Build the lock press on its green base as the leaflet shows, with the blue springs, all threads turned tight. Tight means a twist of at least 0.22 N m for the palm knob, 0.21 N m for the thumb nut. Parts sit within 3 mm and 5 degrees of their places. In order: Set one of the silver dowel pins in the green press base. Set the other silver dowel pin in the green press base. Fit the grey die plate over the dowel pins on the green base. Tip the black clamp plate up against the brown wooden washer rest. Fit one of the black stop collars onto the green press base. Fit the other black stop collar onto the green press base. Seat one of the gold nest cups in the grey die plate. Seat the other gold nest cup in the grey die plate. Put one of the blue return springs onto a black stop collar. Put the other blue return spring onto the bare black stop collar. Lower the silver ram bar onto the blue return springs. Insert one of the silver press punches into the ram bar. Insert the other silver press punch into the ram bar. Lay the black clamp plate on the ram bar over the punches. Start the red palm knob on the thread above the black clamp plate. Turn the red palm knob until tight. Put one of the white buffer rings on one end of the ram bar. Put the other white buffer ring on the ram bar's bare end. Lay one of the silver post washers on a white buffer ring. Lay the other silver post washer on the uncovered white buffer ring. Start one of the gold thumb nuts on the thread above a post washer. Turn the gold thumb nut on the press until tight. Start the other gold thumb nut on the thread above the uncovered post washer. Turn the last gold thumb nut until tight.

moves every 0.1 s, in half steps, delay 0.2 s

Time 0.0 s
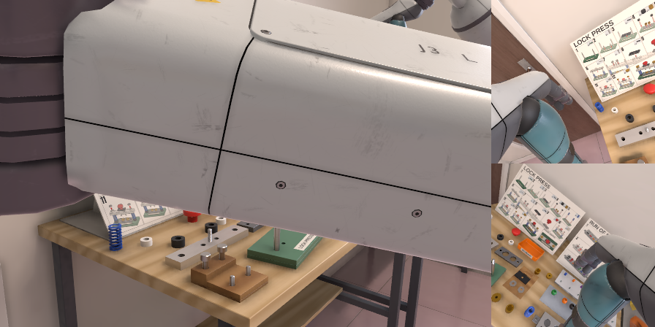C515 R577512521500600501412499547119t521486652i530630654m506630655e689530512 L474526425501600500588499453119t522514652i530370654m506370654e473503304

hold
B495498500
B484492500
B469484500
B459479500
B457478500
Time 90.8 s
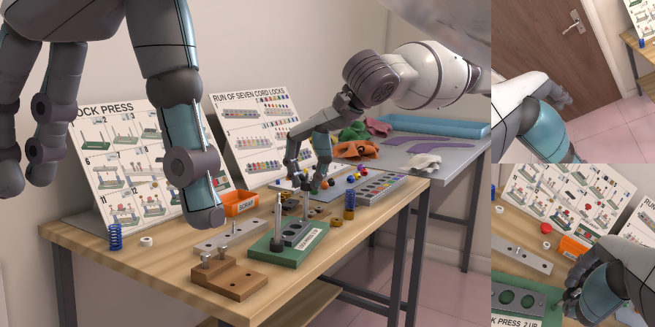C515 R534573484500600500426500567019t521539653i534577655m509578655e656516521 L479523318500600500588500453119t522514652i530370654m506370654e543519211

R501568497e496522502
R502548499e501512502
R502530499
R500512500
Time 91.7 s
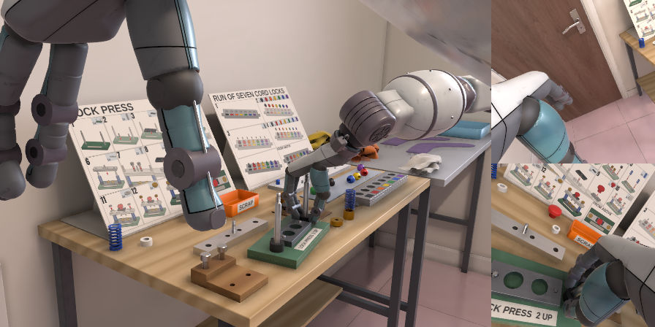C515 R534588484500600500426499567018t521539653i533577654m509578655e655522521 L478524318500600500588500453119t522514652i530370654m506370654e543520211

hold
Ri500501500
Rt500499500i500501500m500501500
R500486500t500497500i500503500m500503500
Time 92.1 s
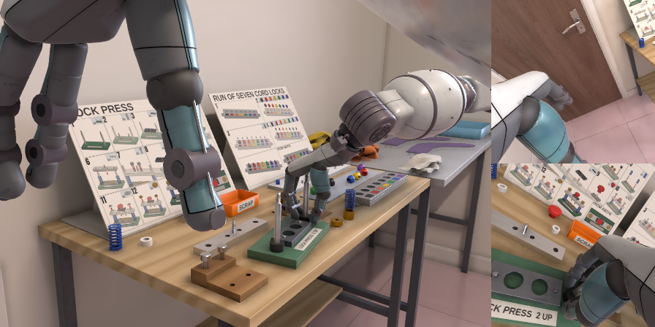C515 R534588484500600500426500567021t521537653i534578654m509580655e655521521 L478524318500600500588500453119t522514652i530370654m506370654e543520211

R501472502t500494500i500505500m500506500
R504468515i500505500m500504499
R507474532t501498500m500501499
R515480555
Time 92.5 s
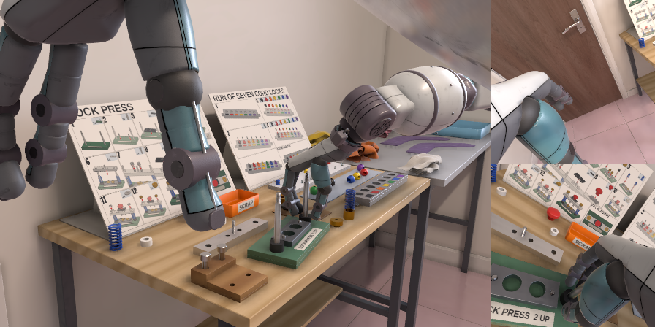C515 R534584485500600500426499567031t521532653i534583654m509585655e656520521 L478524318500600500588500453119t522514652i530370654m506370654e543520211

R524482572e562496502
R539488577e576498500
R555490568e584504497
R573500549e593510493
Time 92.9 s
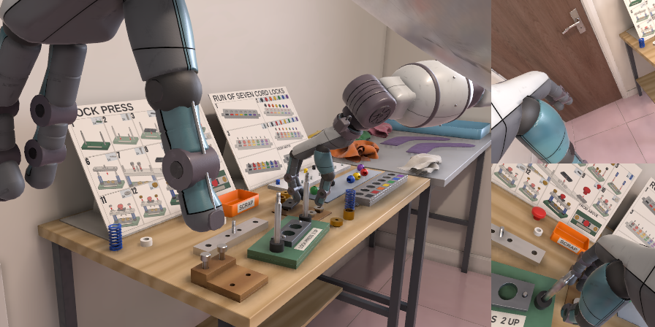C515 R538581496500600500426500567032t521532653i534584654m509584654e663520521 L478524318500600500588500453119t522514652i530370654m506370654e543520211

R582504530
R586510507
R580514494
R561518489
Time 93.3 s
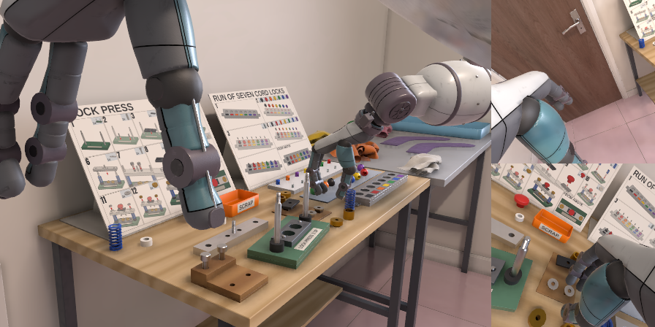C515 R555581505499600500426499567032t521532653i534584654m509584654e686522519 L479523318500600500588500453119t522514652i530370654m506370654e543519211

R540522492
R519516494
hold
hold
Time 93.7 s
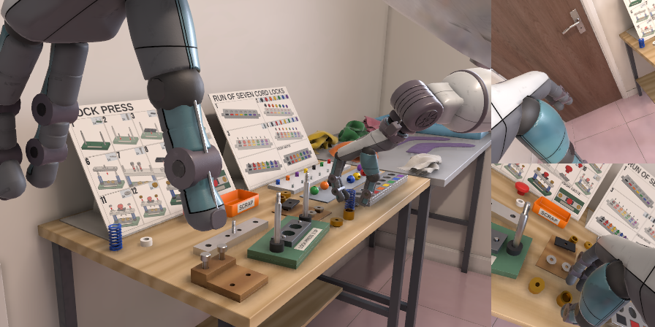C515 R564584503499600501426499567032t521532653i534584654m509584654e695524517 L479523318500600500588500453119t522514652i530370654m506370654e543519211

hold
R492512508
R488522512
R489530509
R495530504t500502500m500499500
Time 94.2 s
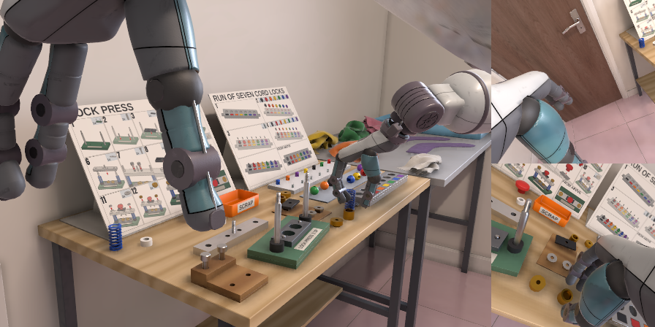C515 R564586504500600501426499567032t521532653i534584654m509584654e695525517 L479523318500600500588500453119t522514652i530370654m506370654e543519211

R499522503t500506500i500496500m500495500
R500514500t500509500i500493500m500492500
R500506500t500507500i500490500m500490500
Ri500496500m500495500
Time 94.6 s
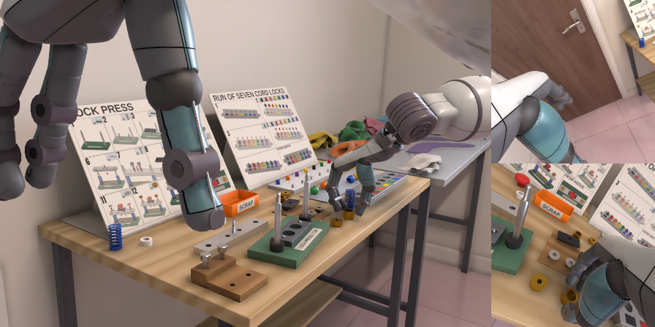C515 R563591505500600501426500567025t522536653i534582654m509581654e694526517 L478524318500600500588500453119t522514652i530370654m506370654e543519211

Rt500501499i500501500m500500499
R500502500t500505498i499501500m500499499
Rt501508498i499499500m500498499
Ri499497499m500497499
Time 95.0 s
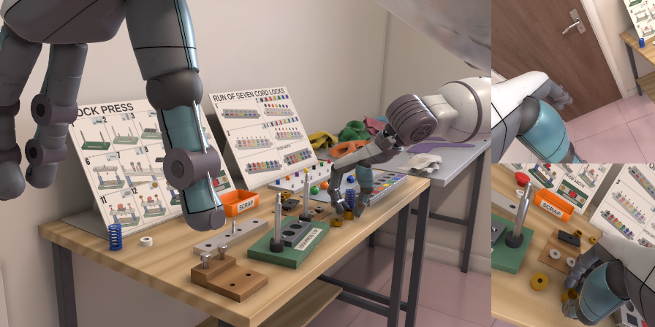C515 R563592505500600501426499567019t522538653i534578654m509578654e694526517 L478524318500600500588500453119t522514652i530370654m506370654e543519211

R500498500t500506499i500497499m500496499
R500486500
R499468498
R496444495
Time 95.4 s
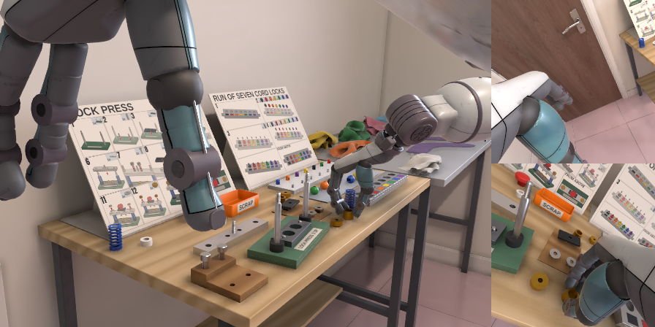C515 R563592505500600501426500567018t522540653i533578654m509578655e694526517 L478524318500600500588500453119t522514652i530370654m506370654e543519211

R492426492
R482412484e478474505 Le500502500
R472406475e458468509
R460410463e442466512
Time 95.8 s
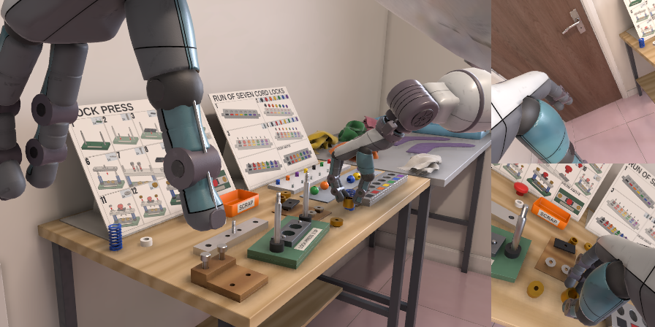C515 R562579504499600501426499567018t522540653i534578654m509577655e692523518 L479523318500600500588500453119t522514652i530370654m506370654e543519211

R452420453e427470512
R441432445e411466510
R435448439500502500500e401464508
R430464432e395464504
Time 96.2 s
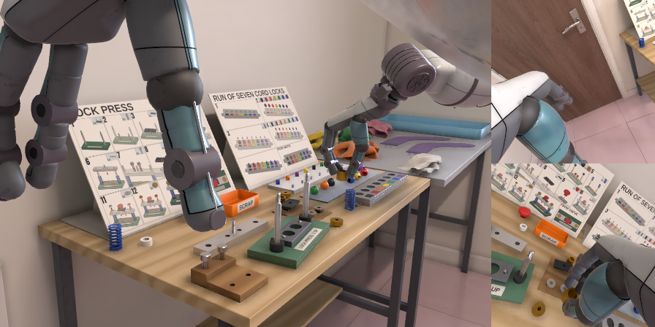C515 R554564497499600500426499567018t522540653i534578654m509577655e683518520 L478523318500600500588500453119t522514652i530370654m506370654e543520211

R426478429e391470499
R425496427e391474494
R429514430e397486492
R444530446e417494490
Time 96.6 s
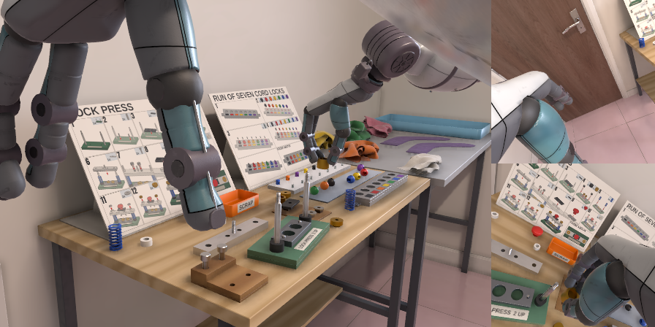C515 R540555484499600500427499568018t522540653i534578654m509577655e662511521 L478523318500600500588500453119t522514652i530370654m506370654e543520211

R460546463
R481560480
R492564492
R500574500e496526502
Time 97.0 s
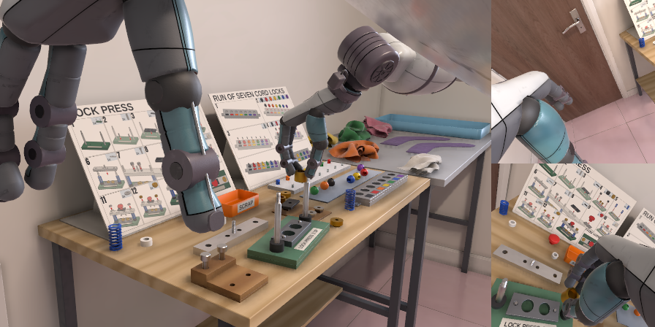C515 R528561472500600500426500568017t522540653i534578654m509577655e644509519 L478524318501600500588499453119t522514652i530370654m506370654e543520211

R502576499
R502564499
R502550499
R500524500
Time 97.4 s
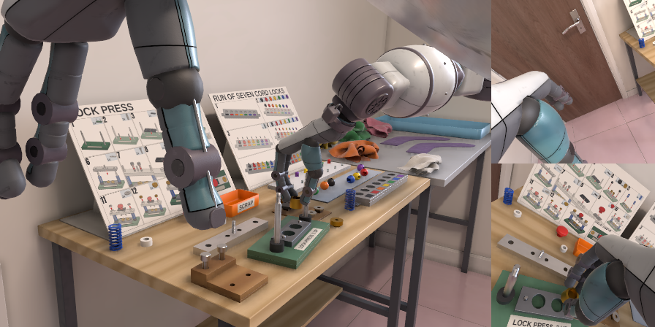C515 R527575471499600500426499568017t522540653i534578654m509577655e642515519 L479523318500600500588500453119t522514652i530370654m506370654e543520211

hold
hold
hold
hold
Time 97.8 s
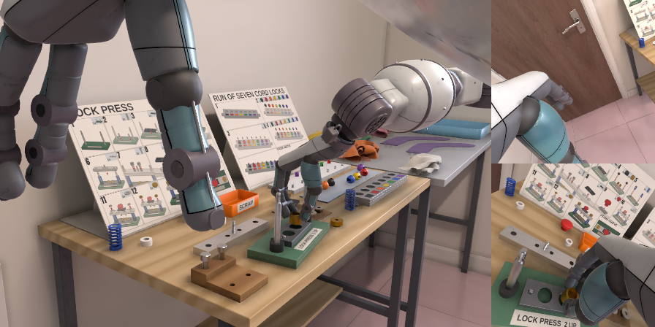C515 R527582471499600500426499568017t522540653i534578654m509577655e642518519 L478524318500600500588500453119t522514652i530370654m506370654e543520211

R500508500
R500516500500498500500
R500522500
R500520500
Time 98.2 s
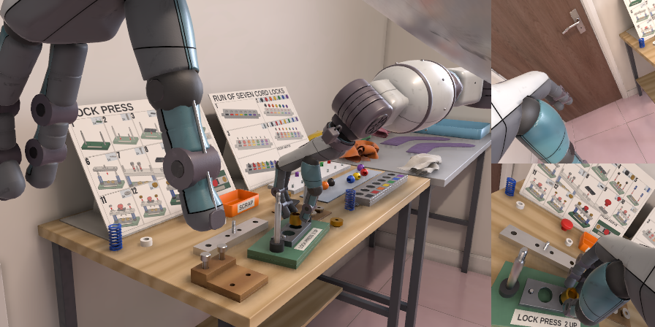C515 R527583471499600500426499568017t522540653i534578654m509577655e642518519 L478524318500600500588500453119t522514652i530370654m506370654e543520211

R500512500
hold
hold
R500502500t500505499m500497499
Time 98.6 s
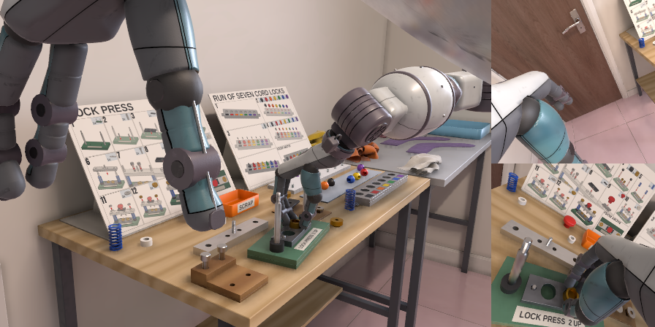C515 R527586471499600500426499567017t522540653i534578654m509577655e642520520 L478524318500600500588500453119t522514652i530370654m506370654e543520211

Rt500502500i500499500m500499500
Rt500499500i500501500m500501500
hold
Ri500502500m500502500
R500498500t500499500i500502500m500502500
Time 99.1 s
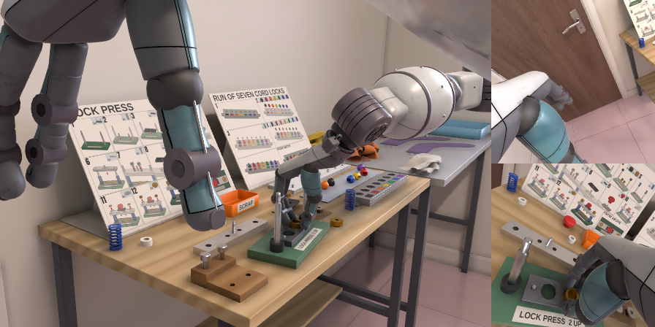C515 R527586471499600500426499567019t522538654i534578654m509577655e642520520 L479523318500600500588500453119t522514652i530370654m506370654e543520211

R499486503t500497500i500504500m500504500e499486498
R493474509500504500500t500499500i500502500m500502500
R482470523500518500500t500496500i500504500m500504500
R470474537500530500500t500496500
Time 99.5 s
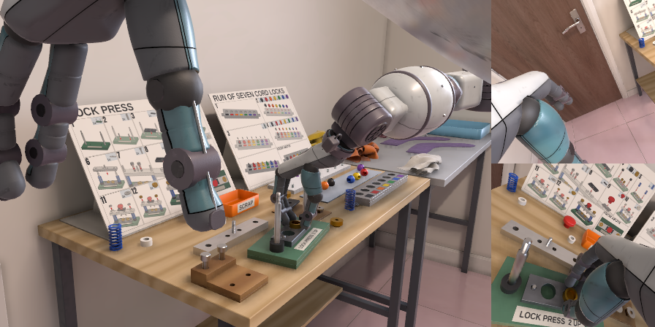C515 R527585471499600500426499567023t522537653i534580654m509580654e642520520 L478524318500600500588500453119t522514652i530370654m506370654e543520211

R461482547500538500500
R458486555500540500500e453490487
R462490560500540500500e455488487
R468490562502540499500
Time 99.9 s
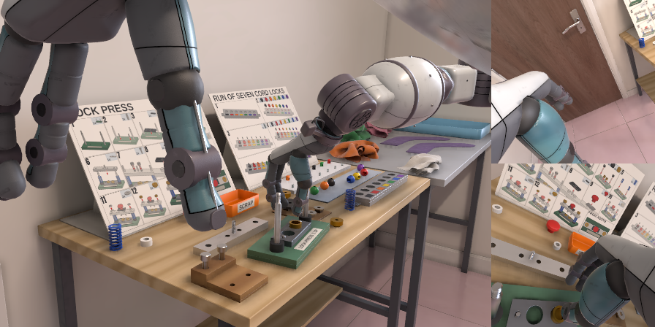C515 R522580478499600500439500579031t521533654i534584654m509584654e637517518 L479524318500600500588500453119t522514652i530370654m506370654e543520211

R475494563502540499500
R478496566503542501500
R488500568503542501500
R495502570502540499500e482498494
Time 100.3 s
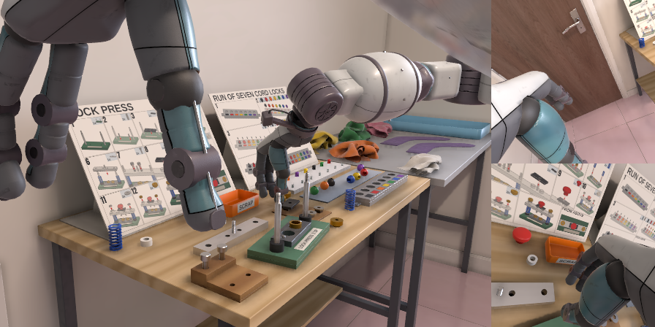C515 R515578490500600499464501593031t521532654i534584654m509584654e629516516 L479524318500600500588500453119t522514652i530370654m506370654e543520211

R504504570502540499500e488500497
R510504570502540499500e490504498
R516506567500540500500e497504499
R519508566500540500500
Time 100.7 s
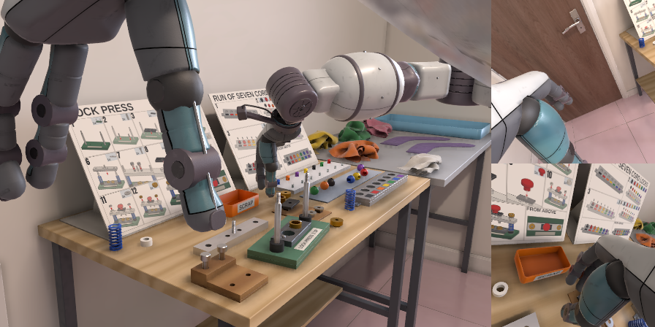C515 R514578505499600500493500600031t521532654i534584654m509584654e625516515 L479524318500600500588500453119t522514652i530370654m506370654e543520211

R525512563503542501500
R530522559502540499500
R525524548502532499500
R519528535502524499500e498512501
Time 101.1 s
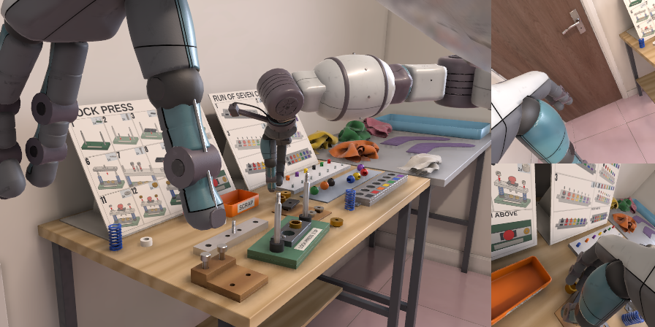C515 R518580518499600499522501598031t521532654i534584654m509584654e624518515 L479523318500600500588500453119t522514652i530370654m506370654e543520211

R510518518e496504500
R503506507500504500500e500498500
hold
hold
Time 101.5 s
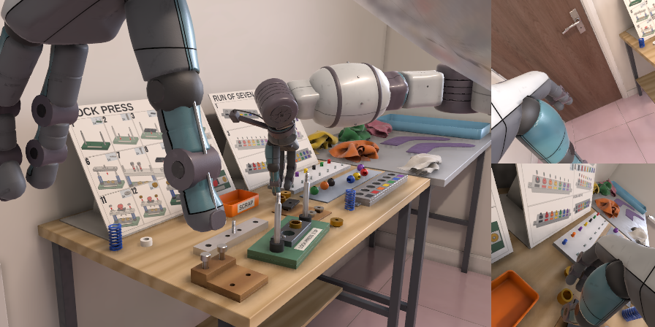C515 R522585526499600500539500592031t521532654i534584654m509584654e625521515 L478524318500600500588500453119t522514652i530370654m506370654e543520211

hold
hold
R503510507
R506522513
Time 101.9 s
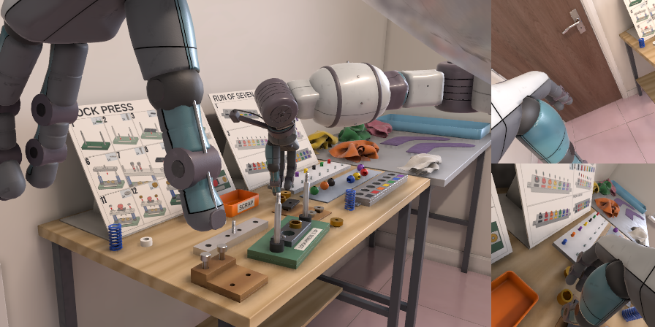C515 R522585526499600500539501592031t521532654i534584654m509584654e625520515 L478524318500600500588500453119t522514652i530370654m506370654e543520211

R506530513
R503528507t500503500i500499500m500498500
R501522502t500507500i500496500m500495500
R500514500i500492500m500492500
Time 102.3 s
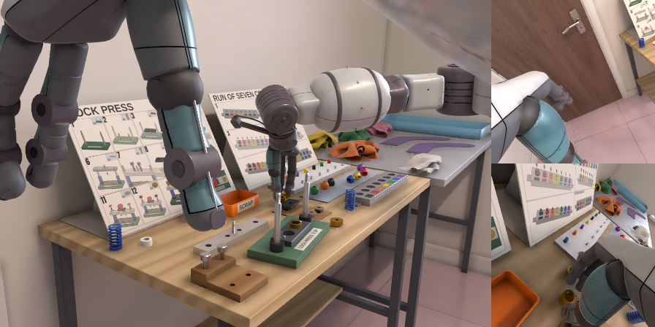C515 R523589528499600500539501592031t521532654i534584654m509584654e625522516 L479523318500600500588500453119t522514652i530370654m506370654e543520211

R499506498t500506500i500490500m500495500
R500502500t500505500i500496500m500495500
Rt500502499i500501500m500499499
Rt500506498i499500499m500497499
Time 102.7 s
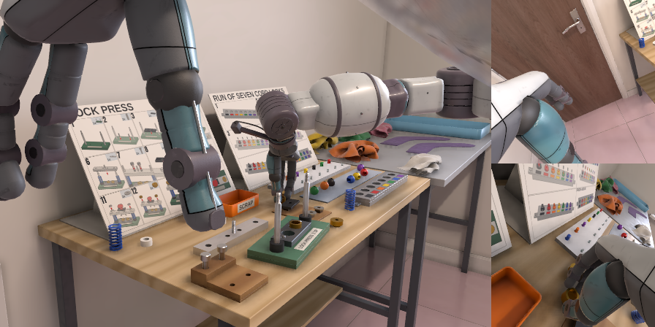C515 R523592528499600500539500592018t521538654i534577655m509577655e626524516 L479523318500600500588500453119t522514652i530370654m506370654e543520211

Rt501507497i499498499
Ri499497499m499496499
R500498500
R499488498t500506499
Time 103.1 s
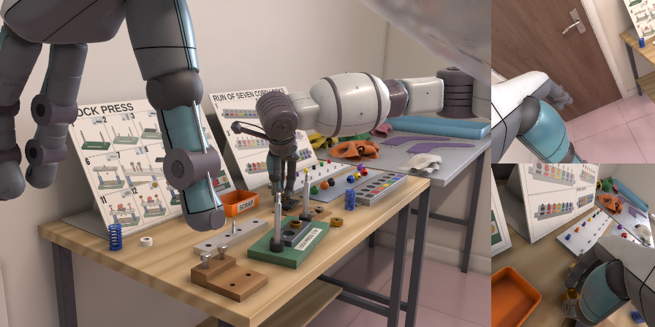C515 R523592528499600500539500592018t522539653i533578654m509577655e626524516 L478524318500600500588500453119t522514652i530370654m506370654e543520211

R496474495500496500500
R488458481500484500500e504476500
R481452465500474500500e502470499
R474456448500466500500t500507498i500496499m500496498
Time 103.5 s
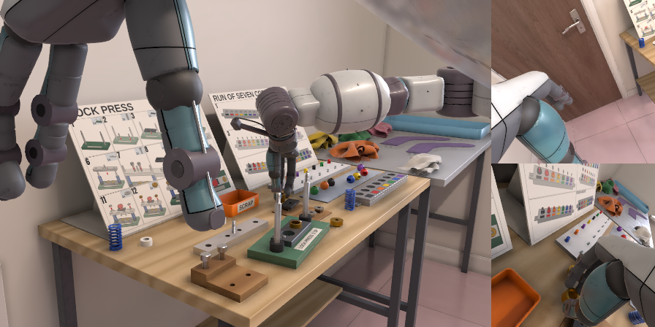C515 R522588527499600500535501594017t522539653i533578654m509577655e626522516 L478524318500600500588500453119t522514652i530370654m506370654e543520211

R470466439500464500500
R470474435500462500500
R471478432500462500500e492486497
R477482427500462500500e494482496
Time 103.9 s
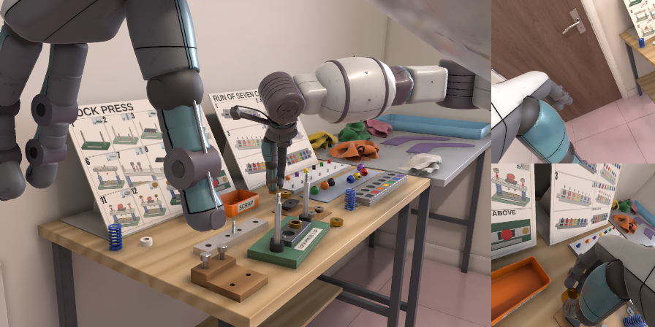C515 R517581517499600500514500599017t522539653i534577654m509577654e625518515 L479524318500600500588500453119t522514652i530370654m506370654e543520211

R482484423500464500500
R487486423498464501500
R496496424498462501500
R500496424498462501500e508496503
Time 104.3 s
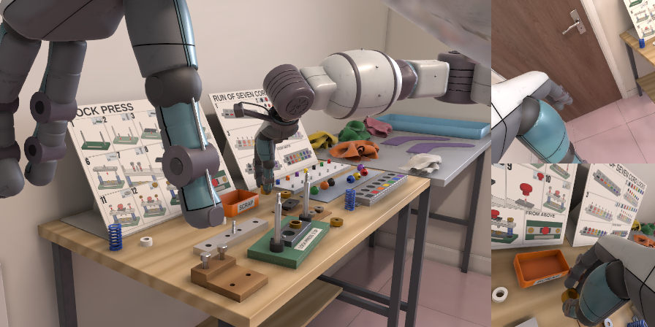C515 R512576502499600501487499599017t521539653i534577654m509577654e624515514 L478523318500600500588500453119t522514652i530370654m506370654e543519211

R508496423500462500500e507492501
R515498424500464500500e512492503
R521496426498464501500
R528508427497462499500
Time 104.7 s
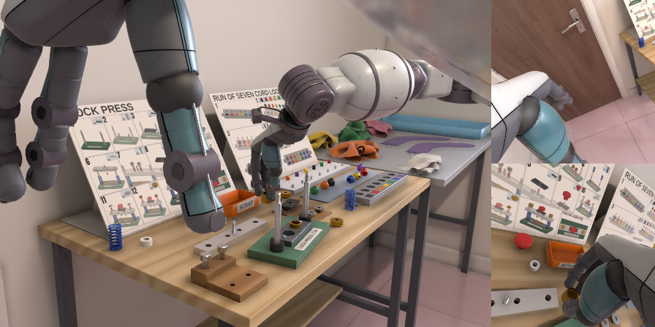C515 R512576486499600501461499592017t521539653i534577654m509577654e625515515 L478524318500600500588500453119t522514652i530370654m506370654e543520211

R530508428497462499500
R534514431497464499500
R532518438498466501500e522504506
R524522455498476501500
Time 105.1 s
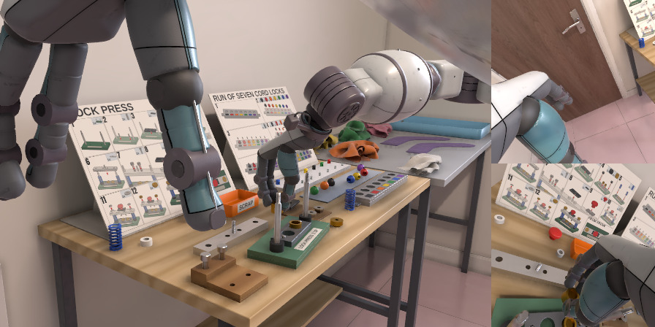C515 R519577469499600500436499577017t521539653i534577654m509577654e629516516 L478524318500600500588500453119t522514652i530370654m506370654e543520211

R516524471498486501500
R508518488
R501508497499498498500
hold
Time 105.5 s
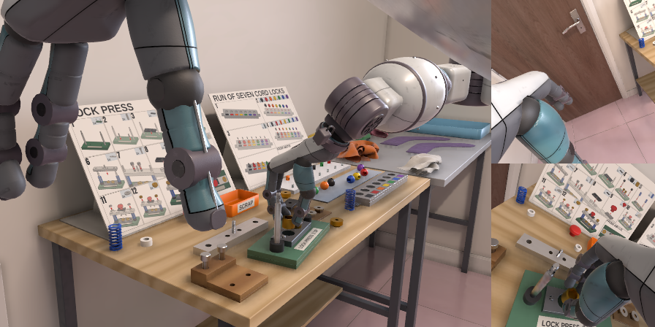C515 R522582462499600500427499568017t521539653i534577654m509577654e632517517 L478524318500600500588500453119t522514652i530370654m506370654e543520211

R500498500
hold
hold
R500508500500498500500
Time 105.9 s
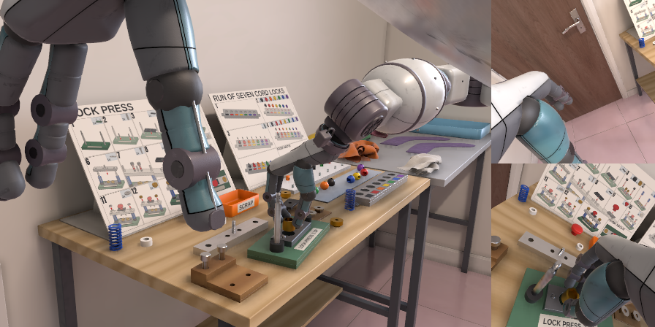C515 R522582462500600500427500568017t521539653i534577654m509577654e631517517 L478524318500600500588500453119t522514652i530370654m506370654e543520211

R500516500
R500522500
R501522502
R500514500
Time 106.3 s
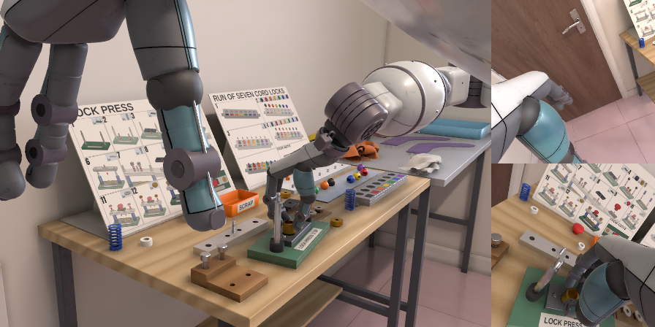C515 R522584462500600500426500567017t521539653i534577654m509577654e632518517 L478524318500600500588500453119t522514652i530370654m506370654e543520211

Rt499505499
hold
R500500500
Rt500505499i499498500m500497499
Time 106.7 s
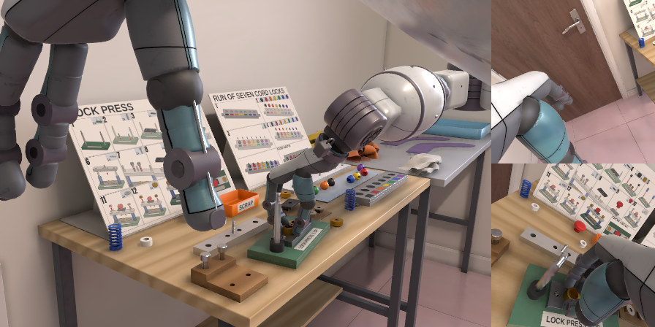C515 R522586462500600500426500567017t521539653i534577654m509577654e631519517 L478524318500600500588500453119t522514652i530370654m506370654e543520211

Rt500502500i500499500m500499500
Rt501500500i500501500m500501500
Rt500499500
Ri500502500m500501500
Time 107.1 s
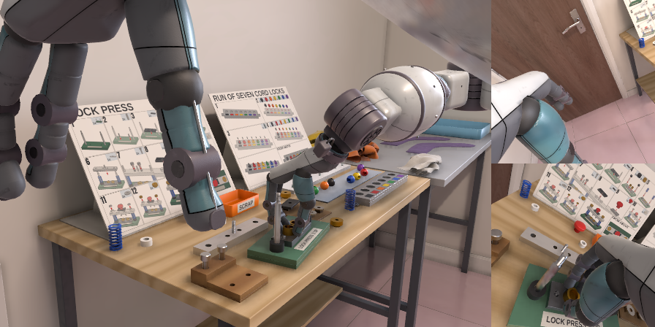C515 R522586462500600500426500567018t520538653i534577654m509577655e631519517 L479524318500600500588500453119t522514652i530370654m506370654e543520211

Rt500499500i500502500m500501500
R500498500t500498500i500504500m500503500
R503484501m500504500
R509468501i500501500m500501500
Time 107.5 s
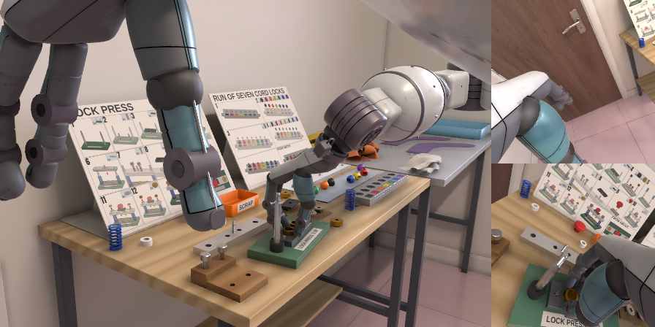C515 R522586462500600500426500567021t521537653i534579654m509579654e631519517 L478524318500600500588500453119t522514652i530370654m506370654e543520211

R529460503t501496500i500503500m500503500e532478508
R553460506e550480511
R579462512e579484516
R596466516e599494518
